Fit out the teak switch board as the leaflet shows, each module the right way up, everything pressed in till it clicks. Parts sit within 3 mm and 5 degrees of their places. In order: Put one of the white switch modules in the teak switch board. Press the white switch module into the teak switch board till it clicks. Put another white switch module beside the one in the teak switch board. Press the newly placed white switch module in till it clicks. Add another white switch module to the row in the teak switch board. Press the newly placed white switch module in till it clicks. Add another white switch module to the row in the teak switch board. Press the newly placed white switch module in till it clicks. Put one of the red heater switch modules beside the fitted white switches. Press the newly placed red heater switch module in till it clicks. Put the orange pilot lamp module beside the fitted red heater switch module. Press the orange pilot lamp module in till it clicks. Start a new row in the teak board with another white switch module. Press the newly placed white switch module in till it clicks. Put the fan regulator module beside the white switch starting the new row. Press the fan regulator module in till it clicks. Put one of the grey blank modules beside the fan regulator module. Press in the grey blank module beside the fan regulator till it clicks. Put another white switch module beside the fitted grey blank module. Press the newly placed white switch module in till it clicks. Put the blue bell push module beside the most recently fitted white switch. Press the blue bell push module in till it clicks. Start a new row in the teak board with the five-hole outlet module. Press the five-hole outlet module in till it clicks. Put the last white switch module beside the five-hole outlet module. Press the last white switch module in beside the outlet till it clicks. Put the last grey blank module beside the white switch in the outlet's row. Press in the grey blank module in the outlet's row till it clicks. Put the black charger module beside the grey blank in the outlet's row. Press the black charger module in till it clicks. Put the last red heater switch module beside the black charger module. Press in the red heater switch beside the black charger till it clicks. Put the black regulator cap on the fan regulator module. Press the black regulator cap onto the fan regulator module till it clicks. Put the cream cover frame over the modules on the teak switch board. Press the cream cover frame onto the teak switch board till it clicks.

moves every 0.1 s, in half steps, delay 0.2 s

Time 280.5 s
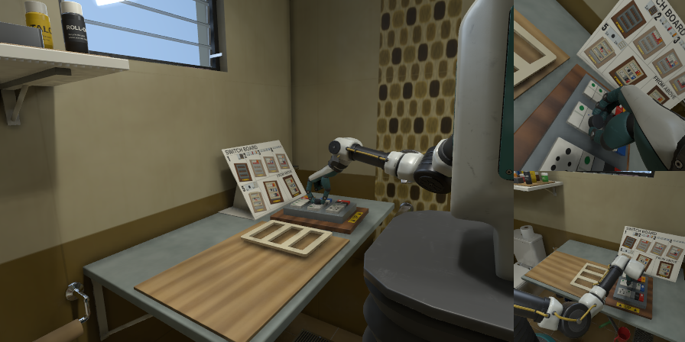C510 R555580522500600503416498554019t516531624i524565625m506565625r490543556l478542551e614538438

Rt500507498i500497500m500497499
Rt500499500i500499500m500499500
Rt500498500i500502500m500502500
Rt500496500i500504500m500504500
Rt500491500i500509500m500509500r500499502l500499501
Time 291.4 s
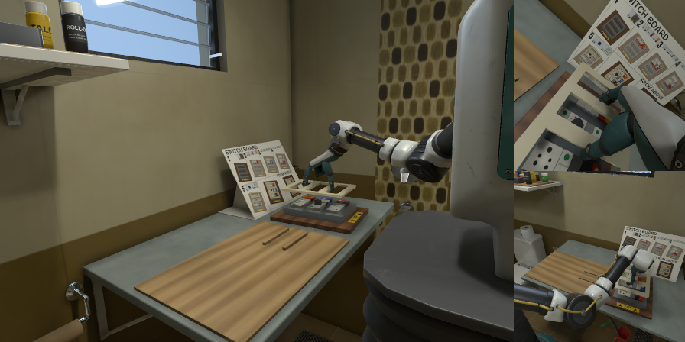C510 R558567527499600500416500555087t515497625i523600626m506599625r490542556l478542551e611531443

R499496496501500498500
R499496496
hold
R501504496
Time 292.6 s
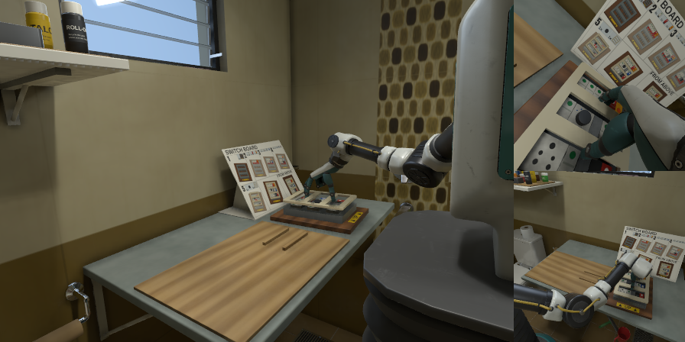C510 R558579527501600500416501555087t515497625i523600626m506599625r490543556l478542551e609535441

R499494496
hold
hold
hold
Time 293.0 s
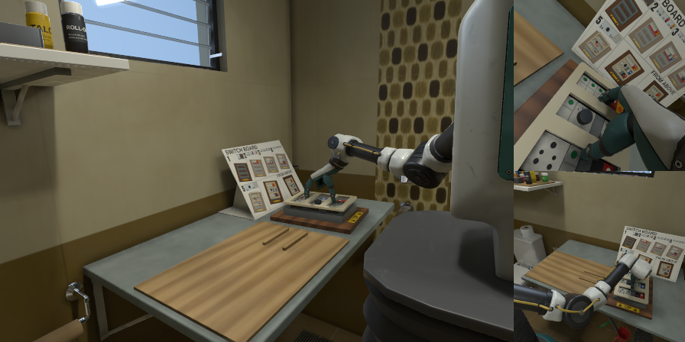C510 R558580527501600500416501555087t514497625i524599626m507599625r490543556l478542551e609535441

hold
R499498496
hold
R499498496
R501496498
Rt503544497i498478502
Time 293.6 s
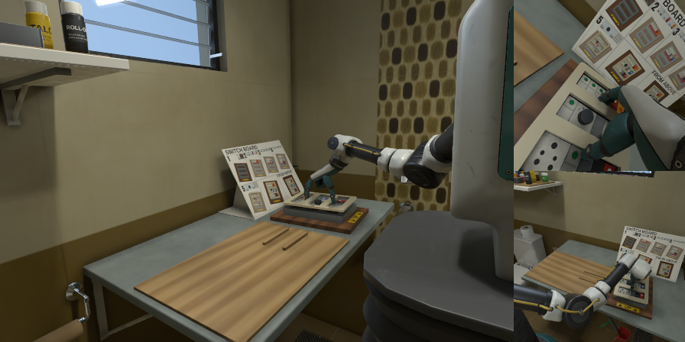C510 R558580527501600500416501555087t514497625i524599626m507599625r490543556l478542551e609535441

hold
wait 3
R502496494t504544497
hold
hold
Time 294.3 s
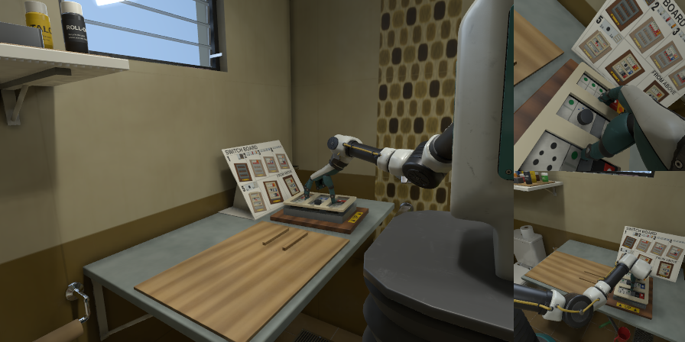C510 R558580527501600500416501555087t514497625i524599626m507599625r490543556l478542551e609535441

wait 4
R501494496
hold
hold
hold
R501494498t501544497
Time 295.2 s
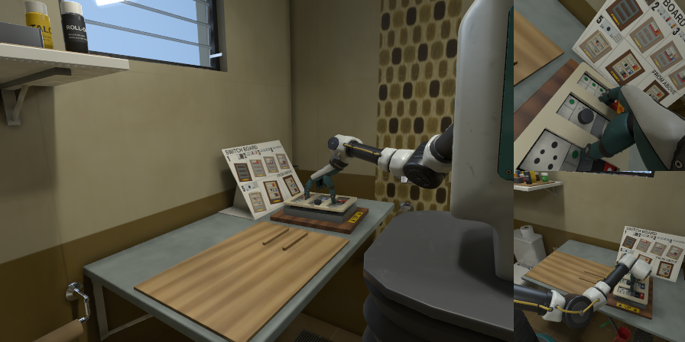C510 R558580526501600500416501555087t516497625i524599626m507599626r490543556l478542551e609535441

R501494498501500503500
hold
R501496496
R501496498
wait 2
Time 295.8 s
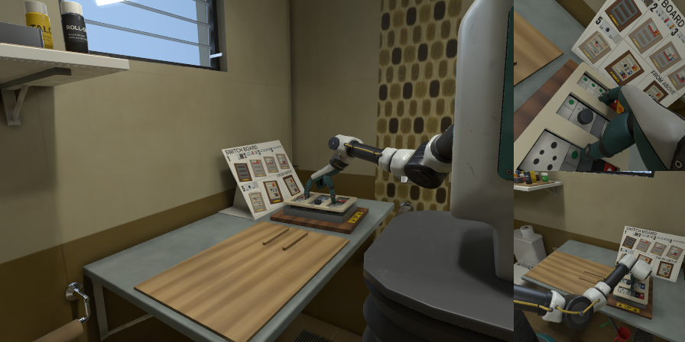C510 R558580527500600500416500555087t516497625i524599626m507599626r490543556l478542551e610535441

hold
Rt500533500i499484502m499483500
Rt500511501i500495501m500494500
Rt500499500i500501500m500501500
Rt500497500i500502500m500503500
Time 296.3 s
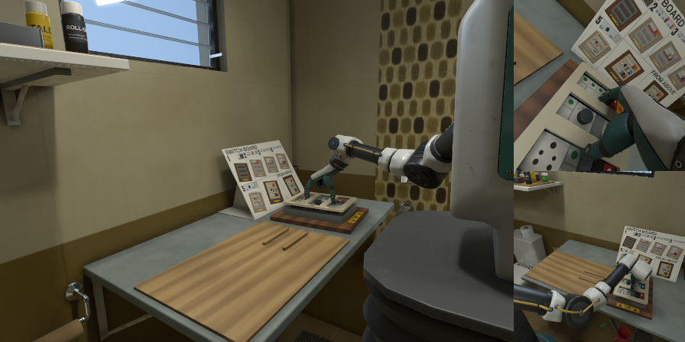C510 R558580527500600500416500555087t516497625i524599626m506599626r490543556l478542551e609535441

Rt500497500i500503499m500504500
hold
Rt500498500m500502500r500498503l500499503
Rt500498499i500501500r500499503
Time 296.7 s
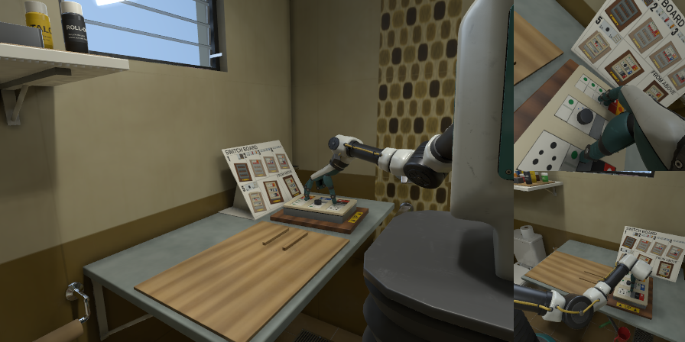C510 R558580527500600500416500555094t516493625i524602625m506602626r490543556l478542551e609535441

Rt500498499i500501500m500501500r500498507l501498506
Rr500499505l500499504
Rr500500503l500500503
Rr500500502l500500502
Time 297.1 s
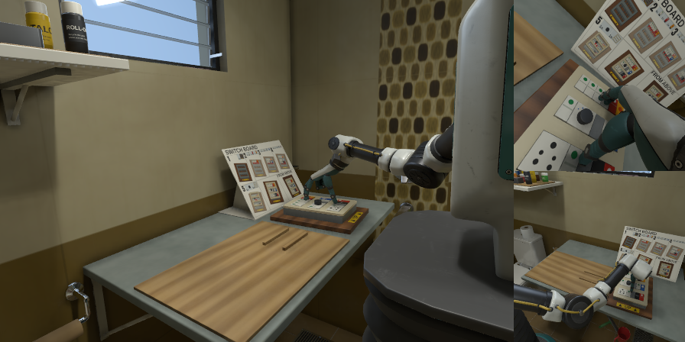C510 R558580527500600500416500555096t516490623i524604625m506604626r490541562l478540556e609535441

Rr500500502
hold
Rr500499501l501500501
Rr500499501
hold
Rl500499501
Rt500514501i500486501m500489500
R499494496
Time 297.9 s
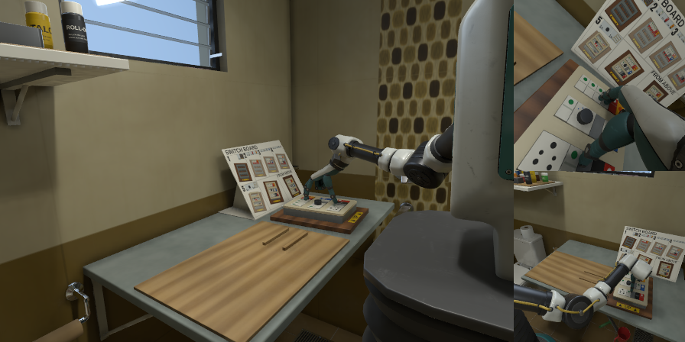C510 R558580527500600500416500555096t515490623i524604625m506605626r490540566l479539559e609535441

R499492496i500489500m500489500
Rt500507501i500490500m500489500
Rt500500498i500497500m500489500
Rt499501498i500497500m500495500
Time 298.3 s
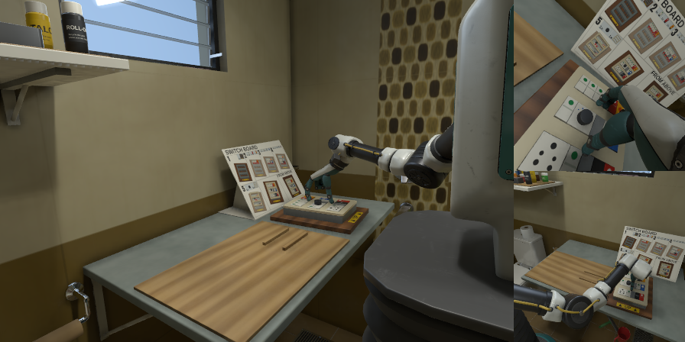C510 R558580527500600500416500555070t515505627i524589626m506592626r490540566l478539560e609535441

Rt499503499i500501499
Rt500508500i500494499m500494499r500500499l500501499
Rt500503500i500497500m500498500r500501500
Rt501511499i500494500m500494499
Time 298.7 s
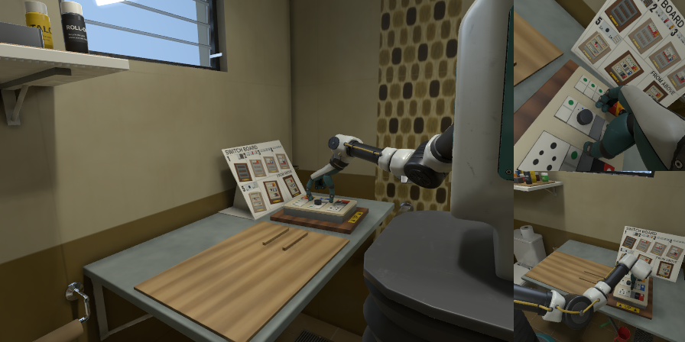C510 R558580527500600500416500555062t515508624i524585625m506584626r490540566l478539560e609535441

R499500496t500501500i500501500m500501500r500500501l501500501
R499508496
R501514496
R501516496
